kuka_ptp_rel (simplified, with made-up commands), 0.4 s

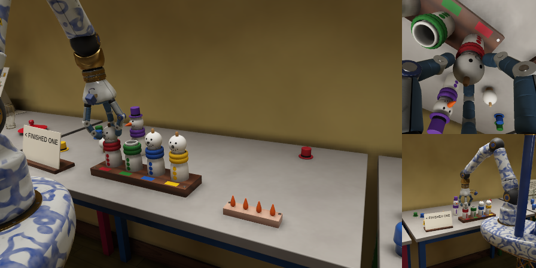R joints 15 21 11 117 -15 42 -62, 464 -63 127, 3 -11 -99, 36 93 -10, 46, tips 0 -31 146, 25 15 147, -29 16 147. Torso joints 473. Base. Camera -375 -398 392, 95 8 -31, 7 -100 -4

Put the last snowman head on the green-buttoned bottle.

PTP_REL {A1 -3.94, A2 0.14, A3 -2.01, A4 -8.34, A5 3.61, A6 7.99, A7 15.58}
GRIP(61.9)
SET_thumb({thumb_x 0.0, thumb_y -5.6, thumb_z 0.1})
SET_index({index_x 6.6, index_y 3.2, index_z 0.1})
SET_middle({middle_x -3.4, middle_y 1.8, middle_z 0.1})
